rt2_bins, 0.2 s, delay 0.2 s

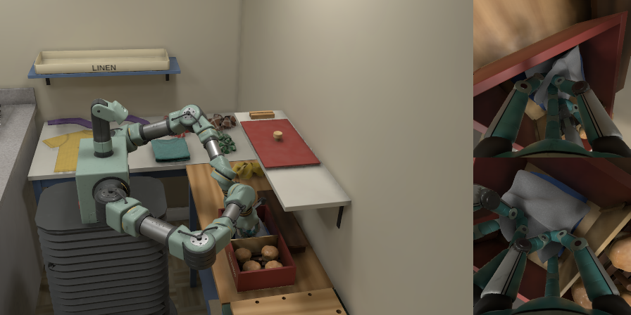R 532 -201 57, 24 28 -93, 2 -96 -29, 0, tips 0 -7 148, 7 0 148, -7 6 150. L 532 -131 59, 38 -3 -93, 92 17 37, 0, tips 0 6 148, 9 -6 150, -7 -2 148. Base. Camera 127 -1540 1156, 22 85 -49, 97 -22 4

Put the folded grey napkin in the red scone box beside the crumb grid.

0 125 128 127 128 128 128 195 128 128 128 128 128 128 128 128 128 126 129 128 128 128 128 195 128 128 128 128 128 128 128 128 128 128 128 128
